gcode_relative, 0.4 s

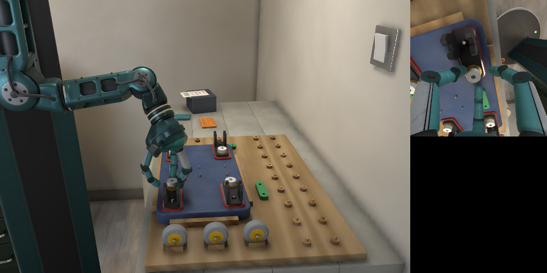R 247 235 881, 0 0 -100, -97 -23 0, 47, tips 0 -34 152, 27 15 153, -26 15 152. Base. Camera 922 -138 1323, -75 53 -40, 59 81 -1

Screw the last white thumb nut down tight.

G91 G1 X-5.3 Y-3.2 Z0.5 A0.0 B0.0 C0.0 S60.9
M100 (thumb) 0.0 2.9 1.0
